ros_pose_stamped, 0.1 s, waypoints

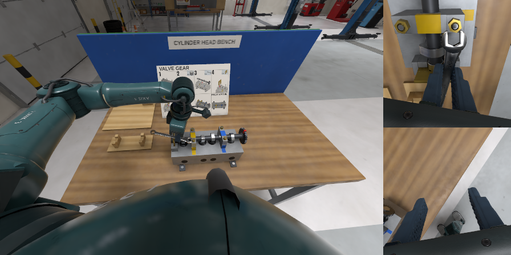R 376 -418 394, 28 -15 -95, -51 -86 -1, 58. L 401 119 166, -3 13 -99, -100 -1 3, 14. Base. Head 10 49. Camera 106 14 572, 65 12 -75, 18 -98 0
right_pose: {position: {x: 0.3762, y: -0.4178, z: 0.3944}, orientation: {x: 0.952, y: -0.261, z: 0.156, w: 0.037}}
right_gripper: {position: 0.0585}
left_pose: {position: {x: 0.4009, y: 0.1188, z: 0.1659}, orientation: {x: -0.707, y: 0.704, z: 0.058, w: 0.034}}
left_gripper: {position: 0.0136}
base: {forward: 0.0000, left: 0.0000, turn_left: 0.000}
head: {pan: 0.177, tilt: 0.849}

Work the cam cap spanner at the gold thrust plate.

right_pose: {position: {x: 0.3762, y: -0.4178, z: 0.3944}, orientation: {x: 0.952, y: -0.259, z: 0.157, w: 0.037}}
left_pose: {position: {x: 0.4007, y: 0.1168, z: 0.1663}, orientation: {x: -0.703, y: 0.708, z: 0.061, w: 0.033}}
left_gripper: {position: 0.0000}
base: {forward: 0.0000, left: 0.0003, turn_left: 0.000}
